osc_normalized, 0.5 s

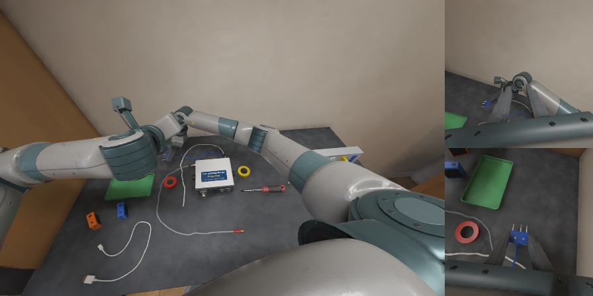R 711 20 52, 9 44 -89, 98 -20 0, 44. L 567 -30 360, 85 -29 -43, -9 -89 44, 36. Base. Head -23 48. Camera 130 -31 679, 62 -26 -74, -39 -92 0

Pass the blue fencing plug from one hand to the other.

[-0.027, -0.055, 0.483, 0.253, 0.190, -0.303, 0.47, 0.000, 0.000, 0.000, 0.000, 0.000, 0.000, 0.44, 0.000, 0.000, 0.000, 0.000, 0.000]
